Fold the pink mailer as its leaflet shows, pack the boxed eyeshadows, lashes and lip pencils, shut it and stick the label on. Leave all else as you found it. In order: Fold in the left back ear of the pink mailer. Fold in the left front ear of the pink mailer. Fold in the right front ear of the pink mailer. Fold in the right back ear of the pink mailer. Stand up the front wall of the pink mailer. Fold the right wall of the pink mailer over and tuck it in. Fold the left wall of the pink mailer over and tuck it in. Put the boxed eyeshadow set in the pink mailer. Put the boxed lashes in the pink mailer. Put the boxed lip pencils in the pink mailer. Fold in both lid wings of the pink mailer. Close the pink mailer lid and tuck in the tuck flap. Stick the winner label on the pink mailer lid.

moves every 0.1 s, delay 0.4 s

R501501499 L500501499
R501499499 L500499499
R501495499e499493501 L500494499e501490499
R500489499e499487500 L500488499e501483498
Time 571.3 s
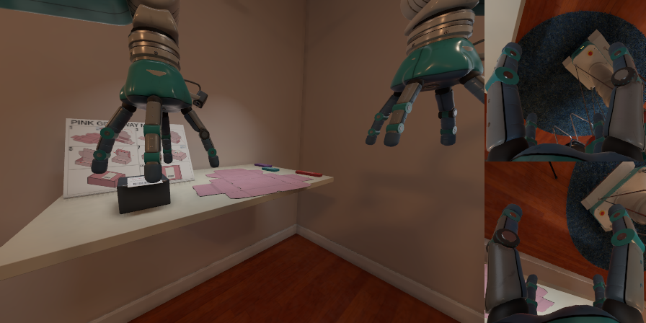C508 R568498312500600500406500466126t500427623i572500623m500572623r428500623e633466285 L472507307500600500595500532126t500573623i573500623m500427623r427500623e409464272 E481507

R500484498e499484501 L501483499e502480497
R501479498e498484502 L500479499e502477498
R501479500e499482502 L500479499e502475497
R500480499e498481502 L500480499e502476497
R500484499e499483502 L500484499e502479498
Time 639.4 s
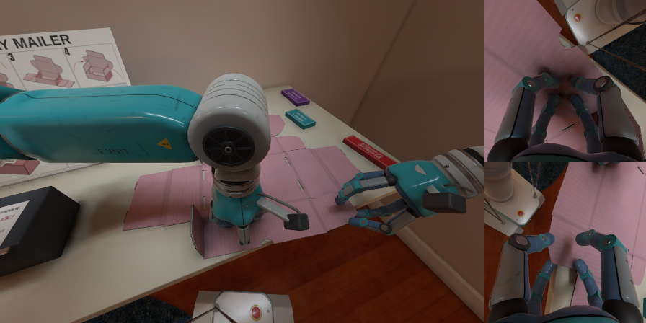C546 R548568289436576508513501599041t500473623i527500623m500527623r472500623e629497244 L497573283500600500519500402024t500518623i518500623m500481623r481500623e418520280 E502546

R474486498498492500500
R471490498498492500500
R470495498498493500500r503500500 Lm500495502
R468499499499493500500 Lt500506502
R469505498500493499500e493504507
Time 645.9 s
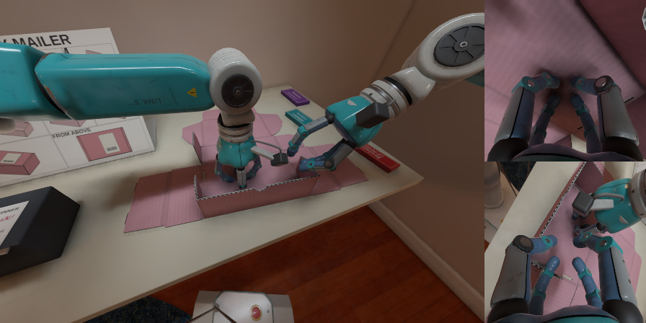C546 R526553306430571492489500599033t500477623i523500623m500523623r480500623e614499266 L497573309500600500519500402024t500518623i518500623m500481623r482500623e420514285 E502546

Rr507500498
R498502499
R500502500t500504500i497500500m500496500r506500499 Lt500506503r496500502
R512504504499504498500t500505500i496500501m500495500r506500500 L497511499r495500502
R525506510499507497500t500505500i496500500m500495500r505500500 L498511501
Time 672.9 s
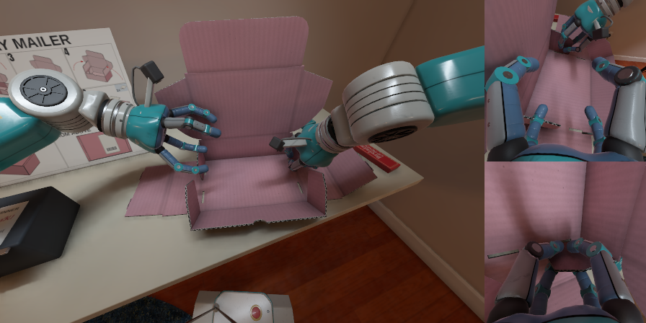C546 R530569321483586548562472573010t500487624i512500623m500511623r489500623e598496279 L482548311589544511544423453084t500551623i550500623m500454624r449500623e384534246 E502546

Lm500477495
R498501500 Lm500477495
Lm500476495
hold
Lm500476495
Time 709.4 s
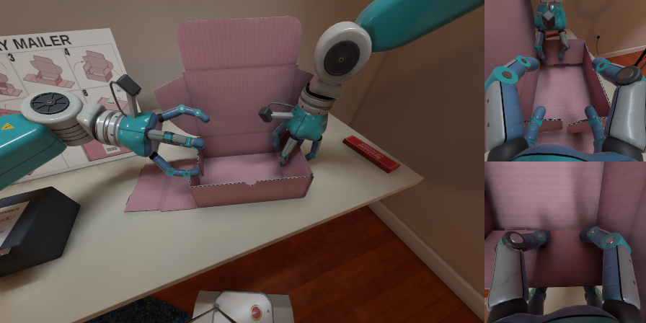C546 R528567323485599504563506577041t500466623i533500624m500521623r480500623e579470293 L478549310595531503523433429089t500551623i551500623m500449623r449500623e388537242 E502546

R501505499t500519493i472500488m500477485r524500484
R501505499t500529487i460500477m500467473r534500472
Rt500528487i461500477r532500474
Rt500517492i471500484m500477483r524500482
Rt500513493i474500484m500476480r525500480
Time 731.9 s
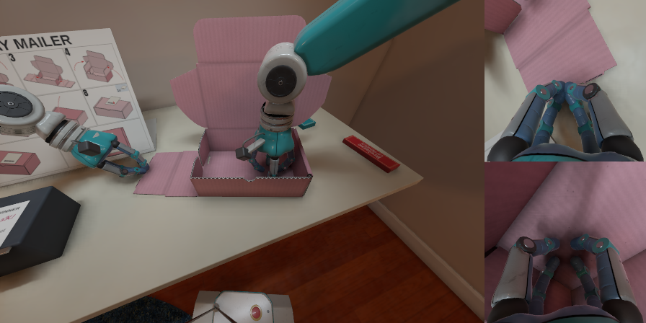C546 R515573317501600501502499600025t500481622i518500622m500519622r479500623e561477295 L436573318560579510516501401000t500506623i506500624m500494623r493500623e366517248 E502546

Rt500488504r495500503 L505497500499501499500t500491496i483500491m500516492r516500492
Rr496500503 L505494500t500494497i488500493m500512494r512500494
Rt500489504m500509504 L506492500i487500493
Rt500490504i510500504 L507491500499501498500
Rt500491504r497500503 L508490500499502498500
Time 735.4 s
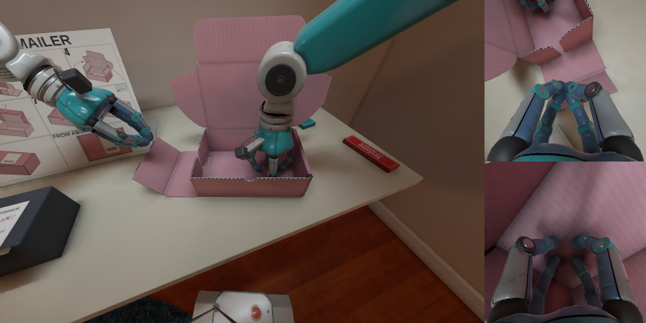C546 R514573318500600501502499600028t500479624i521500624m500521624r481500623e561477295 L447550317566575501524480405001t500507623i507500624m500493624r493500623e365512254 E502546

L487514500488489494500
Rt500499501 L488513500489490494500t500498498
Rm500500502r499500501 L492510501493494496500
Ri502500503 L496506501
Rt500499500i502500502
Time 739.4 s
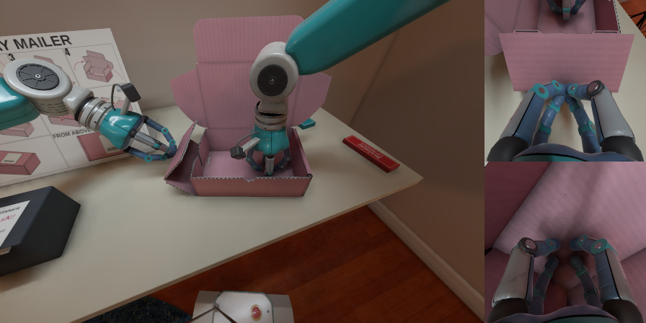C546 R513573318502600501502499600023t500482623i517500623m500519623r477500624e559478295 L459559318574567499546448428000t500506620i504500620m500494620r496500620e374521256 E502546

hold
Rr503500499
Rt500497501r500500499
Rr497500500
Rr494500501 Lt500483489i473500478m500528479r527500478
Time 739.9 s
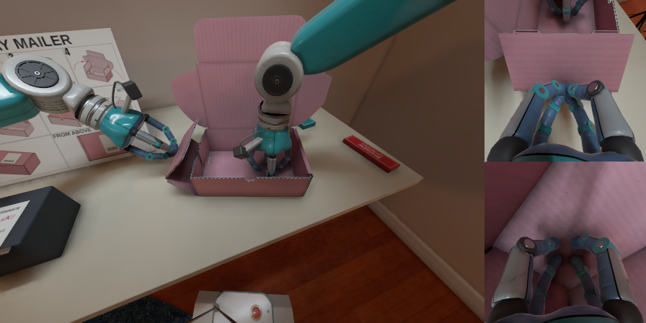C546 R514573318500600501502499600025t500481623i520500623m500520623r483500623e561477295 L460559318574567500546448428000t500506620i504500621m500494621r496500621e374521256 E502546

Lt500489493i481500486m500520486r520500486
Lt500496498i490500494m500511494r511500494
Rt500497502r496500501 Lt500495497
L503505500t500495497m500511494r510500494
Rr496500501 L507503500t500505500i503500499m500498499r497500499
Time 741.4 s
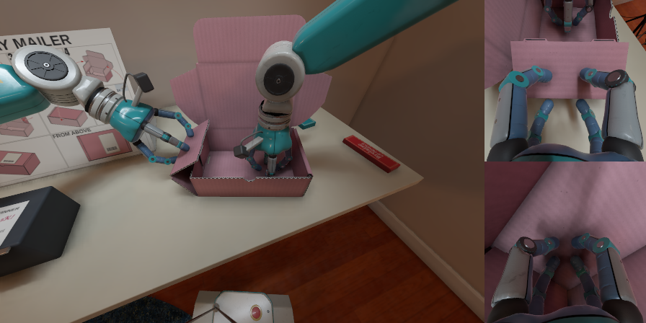C546 R514573318499600501502499600025t500480623i520500623m500519623r480500623e561477295 L465556318574567499546448428053t500534623i531500622m500467623r469500623e376521259 E502546

Rt500498501 L507503504
L506505504500500500500t500503501i506500502m500493502r493500501
L505505503500500502500i509500503m500493502r491500502
Ri505500503 L504505503i510500503r490500502
Rm500505502 L504506503499500505500i508500503r497500501
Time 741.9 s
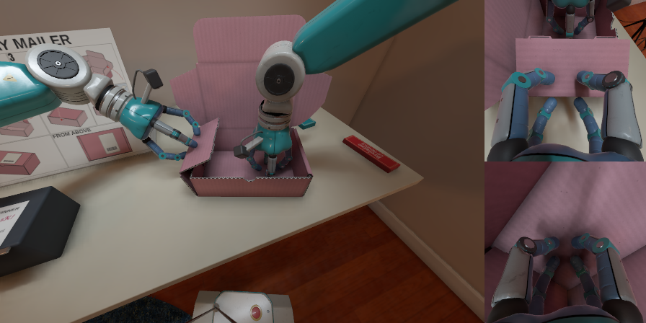C546 R514573318499600501502499600025t500480623i520500623m500519623r480500623e561477295 L470555320576565499545446428040t500528622i526500621m500475621r474500622e379522260 E502546

L503506503499500511500i505500501
L502505503500500515500
Rr500500501 L502505503500500516500i501500500
L502506503500500516500i499500500
Rt500499501 L503506503500500516500i498500500
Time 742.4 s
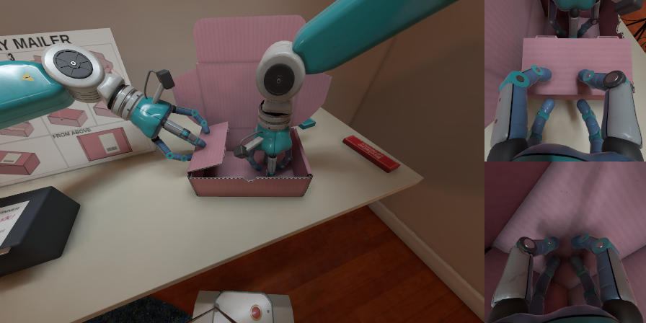C546 R514573318499600501502499600025t500480623i520500623m500519623r480500623e561477295 L474556321575567499546448428048t500531623i532500623m500469623r467500623e382521264 E502546

Ri504500502 L502507503500500516500i497500500
L502509503501500517500
Rm500505501 L501512503502499517500i497500499
L502513503502499517500i497500499
L501515502502500516500i496500499
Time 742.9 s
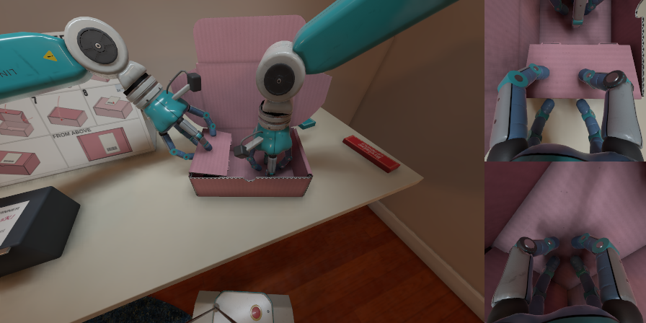C546 R514572318499600501502499600025t500480623i520500624m500519623r480500623e561477295 L475558322551586499560464428049t500532623i535500624m500469623r468500624e386515274 E502546

L500519501503500513500
Ri503500502 L499519500502500508500e540502512
Rr501500501 L499511500501500504500e534502510
Rm500503501
Rt500499500r501500500
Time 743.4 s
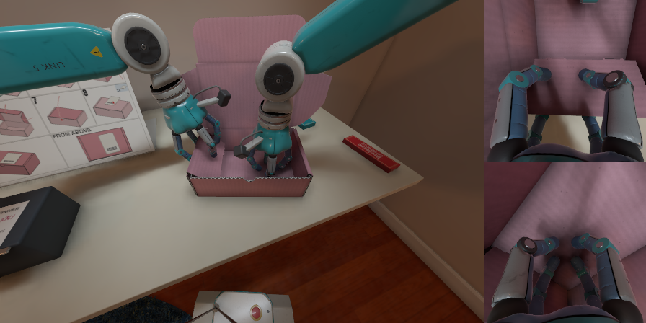C546 R513572318499600501502499600026t500481624i520500623m500520623r480500623e561477295 L477564323522598503568487428049t500532623i533500623m500469623r468500624e396510282 E502546

Rm500502501 Lt500499500
L497503501t500500501m500505500r506500500
L496503501i500500501
Ri502500501m500501501 L495504501i501500500m500505500r506500500
Lt500500499m500505500r506500499
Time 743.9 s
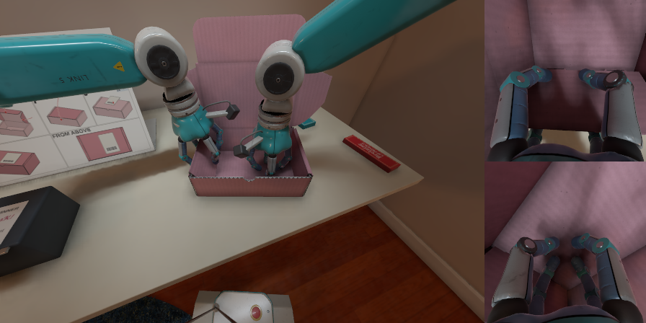C546 R513572318499600501502499600027t500480623i520500623m500521623r480500623e561477295 L477568323514599505569495427050t500532623i531500623m500469623r468500624e399511283 E502546

L495504500m500505500r506500500
Li499500500m500505500r506500500
L494503501i499500500m500505500r505500500
Ri501500502m500500502 L494503501m500505500r501500499
Rr502500501 L494503501t500500501i499500500m500505500
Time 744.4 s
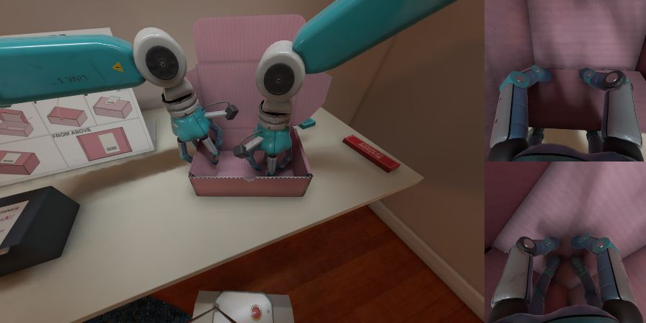C546 R513572318499600501502499600027t500480623i520500623m500521623r480500623e561477295 L476568323514599505569494427045t500533624i532500623m500474623r474500623e399511283 E502546

Rt500500501 L494503501m500505500
Rm500499501 L494504500t500494499i492500498m500507497r508500498
Ri501500501 L495505500t500482493i475500490m500520488r523500488
L495505501t500472487i462500480m500531477r534500477
Rt500500499m500499500 L496505501t500471485i460500476m500532475r532500476
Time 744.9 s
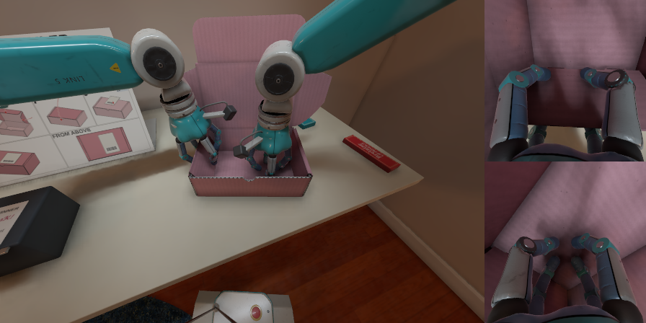C546 R513572318499600501502499600027t500480623i520500624m500520624r480500623e561477295 L475568323514599506569495427041t500535624i533500624m500481624r479500623e398511283 E502546

Rr502500499 Lt500479489i467501480m500526480r526500480
L501502500t500485492i472501483m500522483r522500483
Ri500500501m500498500
Ri500500501r501500500 L501502499t500485492m500523481r523500482
Ri500500501
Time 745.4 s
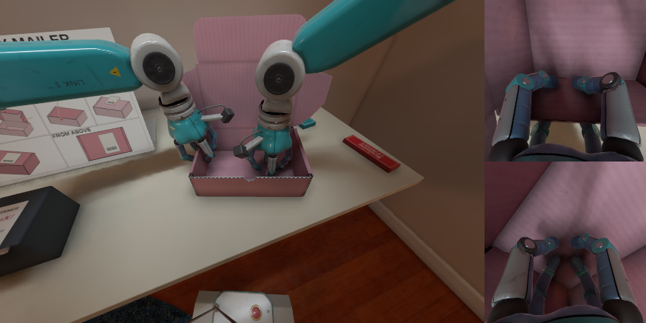C546 R514572318500600501502499600026t500480624i520500624m500520624r481500624e561477295 L474570324513599505569495428015t500521619i521500620m500492618r492500617e398512282 E502546

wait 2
Rt500500501r500500501
Re528519495
Rr499500501e532528493
Rm500498500e533531491
R500513498r499500500e532532489
R500512498t500502500i498500500m500497500r501500500e531531488
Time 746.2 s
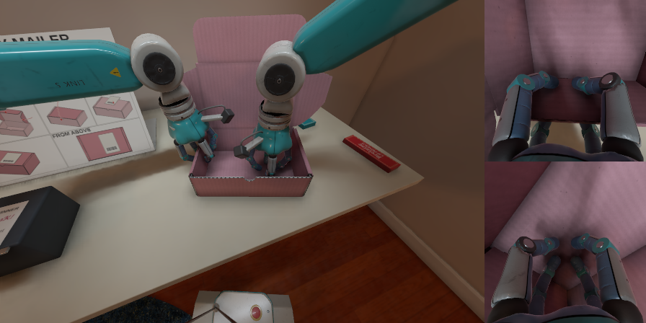C546 R514572318499600501502499600026t500480623i520500623m500520623r482500623e561477295 L474570324512599506569495428014t500520619i520500620m500493617r493500617e398512282 E502546

R498496497t500505500i495500500m500494500r505500500e530514492
R495474495m500495500 L501501500
R490455496501500500500t500505500i494500500m500494500r505500500 Lm500522482r521500483
R488451495501499501500t500505500i494500500m500494500r505500500 Lt500489495i479500487m500518487r517500488
R485463492504494503500t500505500i494500500r505500500 Lt500493497i484500491m500513491r512500492
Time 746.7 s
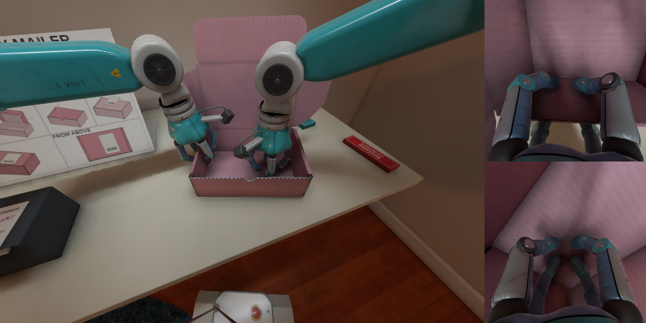C546 R513573318499600501501499600025t500481623i520500623m500520623r482500623e567489292 L474570324512599505569495428014t500520619i520500620m500493617r493500617e398512282 E502546

R481479489508489505500t500505500i494500500m500494500r505500500
R478489486509486507500t500505500i494500500m500494500r506500500
R478491486509486508500t500505500i494500500m500494500r506500500e531494496 L498501499
R479491487510486508500t500506499i494500499m500494499r506500499
R479491487510486508500t500504498i494500497m500494497r506500497
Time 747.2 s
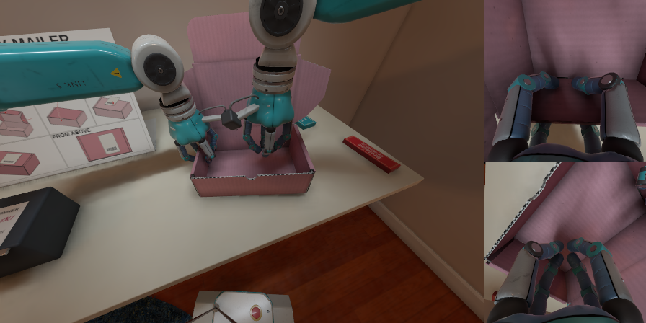C546 R510555315499600502500498600011t500488623i513500624m500512624r488500623e570481293 L474570323513599505569495427013t500520619i519500620m500494617r494500617e398512282 E502546

R478492487509485506500t500506497i491500495m500491495r509500495
R477494489508485503500 Lt500492496
R475499493505486497500i491500496r508500496
R473504496502487490500 Lm500513492
R472507498501487486500
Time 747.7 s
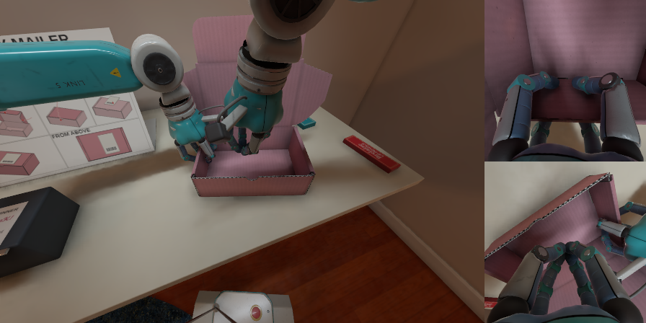C546 R499547307481596519474477594001t500493624i508500625m500508625r492500625e570478294 L474570323513599505569495427014t500521619i519500620m500493617r494500617e398512282 E502546

R472507499500487486500
R473507500500487486500
R473507500501488486500i492500496 Li484501491
R480506500501491490500m500492496 Li484501491
R490503500t500505497 Li484501491
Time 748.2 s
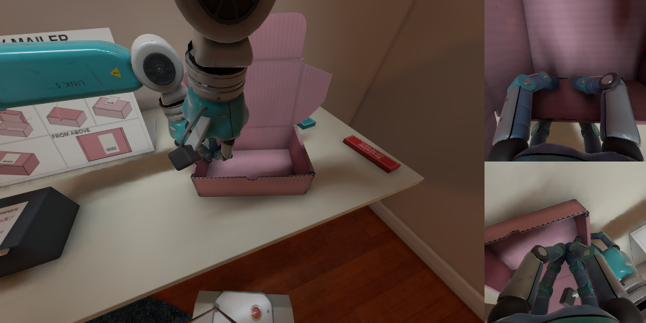C546 R486547304485597521448474581000t500493624i507500625m500507624r493500624e555476294 L474570323513599505569495427014t500521619i519500620m500493617r494500617e398512282 E502546

Li484501491
Rr507500496 Li484501491
Li484501491
Li484501491
Ri493500496 Li484501492
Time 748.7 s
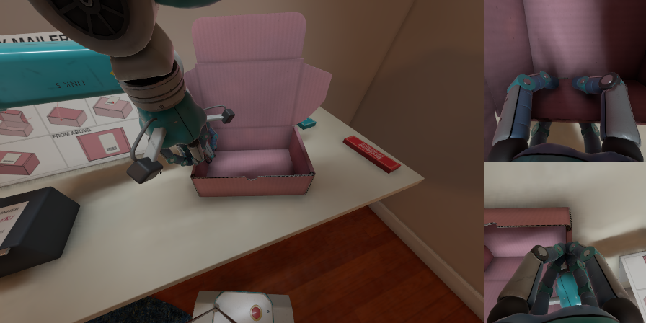C546 R476549303500598521430486570000t500493624i507500625m500507624r493500624e537476291 L474570323513599505569495427014t500520619i520500620m500493617r494500617e398512282 E502546

L499500498i484501492
Li484501491m500512492
Rt500504497m500493496 L498500498i483501491
Li483501491
Li483502491
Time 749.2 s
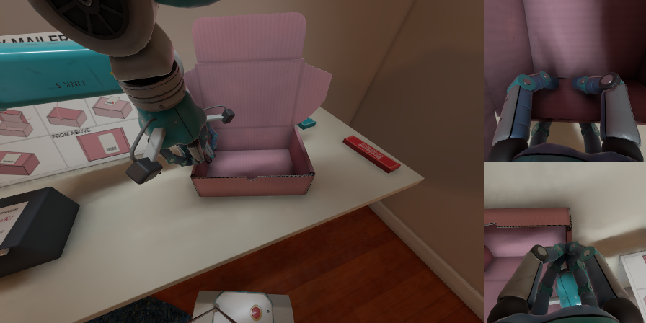C546 R476549303500598521431485570000t500493624i507500625m500507624r493500624e537476291 L474570323513599505569495427014t500521619i520500620m500493617r494500617e398512282 E502546

Li483502491
R498505501500499499500 L498501500500498499500i483502491
R500508501r506500497 L498501500500497499500i483502491
R500509500500498500500 L498502499i483502491
R501509500 L499503499i483502491
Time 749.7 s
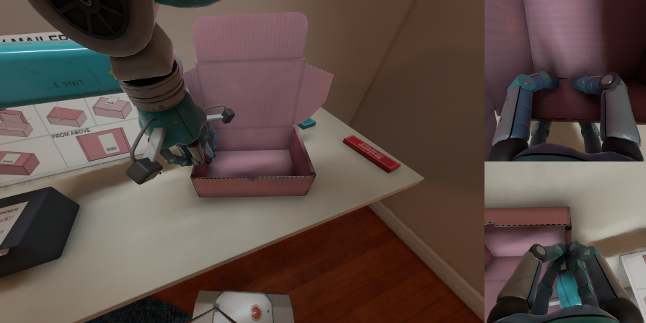C546 R476549303500598521431485570001t500493623i507500624m500507624r493500624e537476291 L474569323513599505569495427014t500521619i520500620m500493617r494500617e397512282 E502546

R501511500 Li483502491
R500513501i494500496 Li483502491
R500514501e529502507 Li483502491
R500514501e529502507 Li484502491
R499510501t500504498m500494496e528501507 Lt500489494i480502488m500515489r516500488
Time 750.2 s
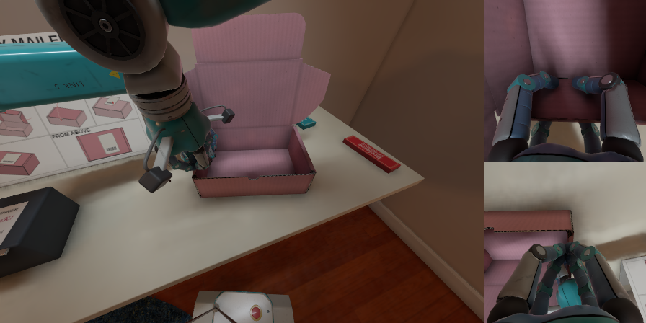C546 R478552303500598521429485569001t500493623i507500624m500507624r493500624e538478291 L474570323513599505570494429014t500521619i520500620m500493617r494500617e397512281 E502546

Lt500487493i477502486m500518486r519500485
Lt500485492i474502483m500521483r522500482
Lt500487492m500522481
R497501501i495500497
R498494501 Lt500487493m500522482r521500483
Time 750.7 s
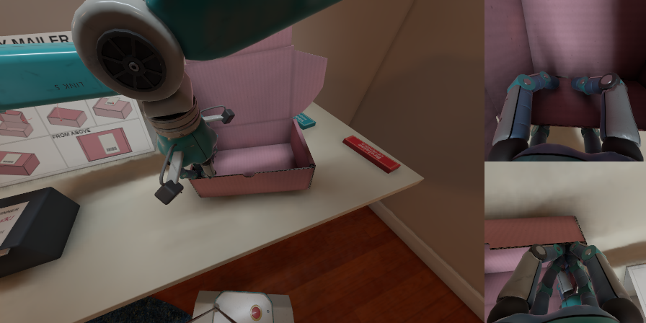C546 R479558303500598520429485569001t500493623i507500623m500507624r493500624e538480290 L474570323514599506570494429012t500519619i519500620m500493617r493500617e397512281 E502546

R498487502
R493485502t500503498
R489487501 Lt500492496i481500489m500516488r515500489
R491492501 Lt500495498i484500492m500513491r512500492
R495498502m500494497r505500497 Lt500494497
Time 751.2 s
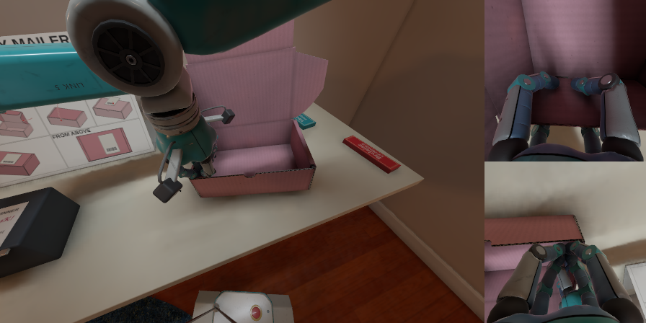C546 R479556303500598520429485569001t500493623i507500623m500507623r493500624e539480291 L474570323514599506570494429012t500519619i519500620m500494617r493500617e397512281 E502546

hold
hold
R498505501 L498501500500499502500
R499509501 L498501500500499505500
R499510501 L499501499t500494497i485500492m500512492
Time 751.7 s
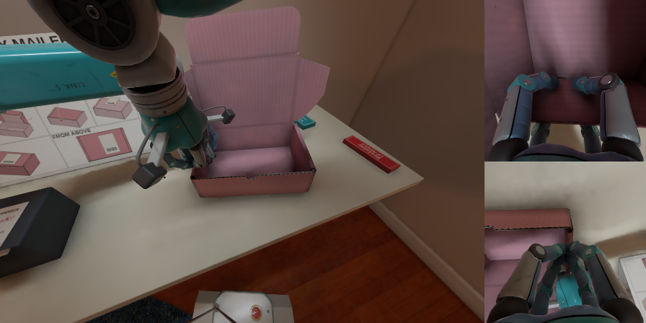C546 R477550303500598521429485569001t500493623i507500623m500507623r493500624e537476291 L474570323513599505570494429013t500520619i519500620m500494617r493500617e397512281 E502546

R499509501
R497506501
hold
hold
R498502501
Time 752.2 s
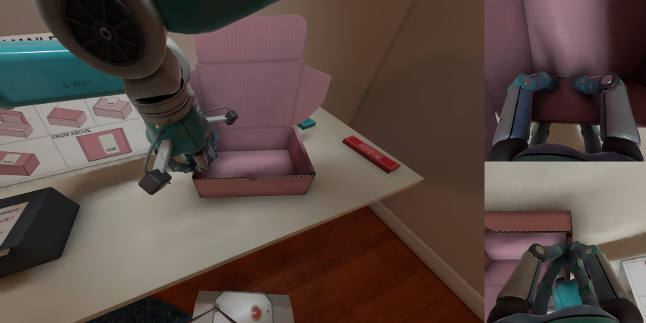C546 R477553303500598521429485569001t500493623i507500623m500507623r493500623e537478290 L474570323508600505571498430013t500520619i519500620m500493617r493500617e399511283 E502546

hold
R498504501
R498507501t500503498i495500497m500495497
R498509501
R500510502
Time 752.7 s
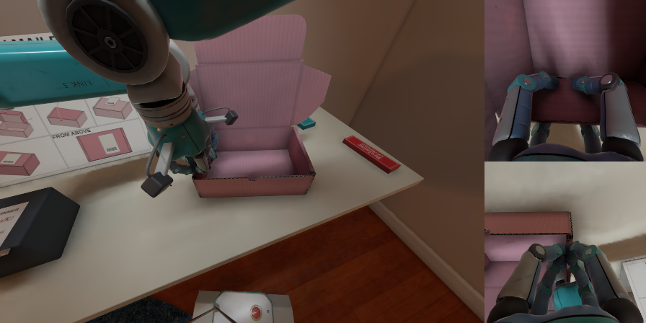C546 R477554303500598521429485569001t500493623i507500623m500507623r493500623e537479290 L474570323508599505571498430013t500520619i519500620m500493617r493500617e399511283 E502546

R501512502i497500499
R501514502
Rt500503498 Lt500491495i481501489m500515489r515501490
Ri498500500m500495498 Lt500488493i478501486m500518486r518501487
Lt500486492i475501484m500521483r520501484
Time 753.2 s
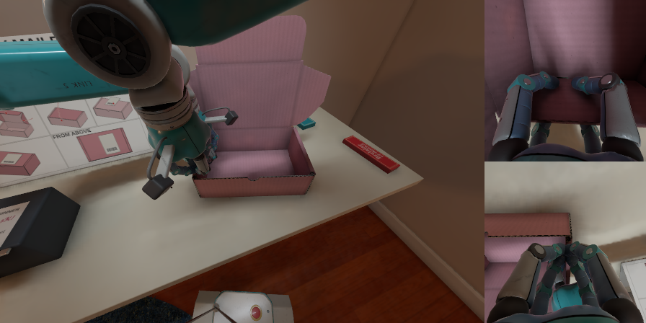C546 R477555303499598521429485569002t500492623i506500621m500508623r493500623e537479291 L474570323508599506571498430013t500520619i519500620m500493617r493500617e399512283 E502546

Rt500503498 Li475501484r520501484
Lt500489494i478501487m500518486r518501487
Lt500493496i484501491m500513491r512501492
Rt500502498 L498502500t500497498i489501494m500509494r508501495
Ri499500500 L498503500t500499500i492501497m500505497r505501498
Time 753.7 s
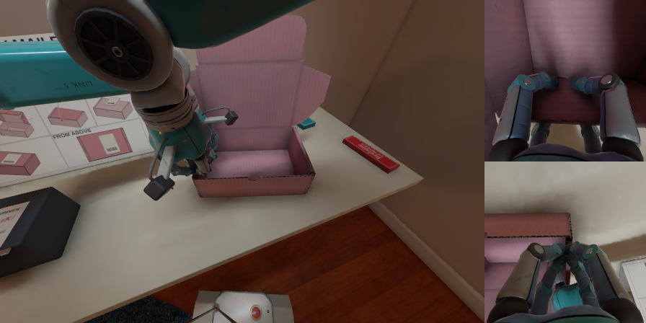C546 R477555303498598521429484569002t500492622i505500621m500508622r493500623e538480291 L474570323508599506571498430012t500519619i519500620m500494617r494500617e400512283 E502546

Rt500502499m500496498 Lt500502501i497501499m500501500r500501501
Lt500504501i500501499m500497501r497501502
Lt500502500i499501499m500499500r499500500
Lt500501501i498501500m500500501r500500501
L498501500500500500500t500499501i497500500m500503501r502500501
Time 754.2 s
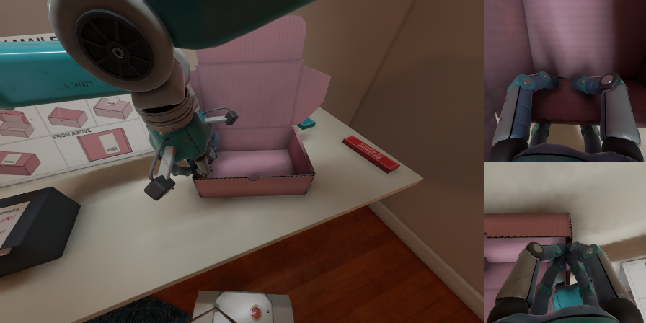C546 R477555303499598521429484569003t500492622i505500621m500508622r493500623e538480291 L474570323508599506571498430014t500520619i520500620m500493617r493500617e400512283 E502546

Lt500496500i492500498m500507499r506500499
L498502500t500499500i497500499m500502500r502500500
L498502500500500499500t500501501i499500500m500498501r498500501
Rm500496499 L498501500t500505501i504500501m500488502r488500502
L498500500500500498500t500508502i509500502m500480503r480500503
